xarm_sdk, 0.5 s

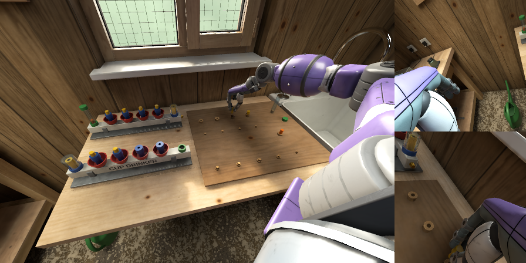R 440 -581 79, 0 0 -100, 100 -1 0, 6, tips 15 35 124, 25 55 126, 6 58 125, -10 41 60. L 399 361 341, 0 0 -100, -100 0 0, 96, tips 15 12 123, 21 -106 124, 4 -106 125, -13 -107 122. Base. Head -44 44. Camera 147 -57 474, 52 -50 -70, -69 -72 0
right.set_servo_cartesian([440.1, -581.5, 79.2, -179.9, 0.0, 89.7])
right.set_gripper_position(52)
right.move_thumb(15.0, 35.3, 124.5)
right.move_index(24.7, 54.7, 126.2)
right.move_middle(6.3, 57.8, 125.4)
right.move_ring(-9.9, 40.6, 59.7)
left.set_servo_cartesian([399.3, 360.6, 340.6, 179.9, -0.1, -90.0])
left.set_gripper_position(850)
left.move_thumb(15.1, 12.0, 123.1)
left.move_index(21.1, -105.7, 124.2)
left.move_middle(4.0, -106.2, 125.3)
left.move_ring(-12.5, -106.9, 121.5)
base.move(0.0, 0.0, 0.0)
head.move(-43.8, 44.0)

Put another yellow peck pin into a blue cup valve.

right.set_servo_cartesian([455.8, -470.6, 120.3, -179.9, 0.0, 89.7])
right.set_gripper_position(0)
right.move_thumb(16.0, 47.3, 120.5)
right.move_index(22.7, 47.7, 123.2)
right.move_middle(6.3, 51.8, 122.4)
right.move_ring(-9.9, 42.3, 56.1)
left.set_servo_cartesian([399.4, 360.8, 340.5, 179.9, -0.1, -90.0])
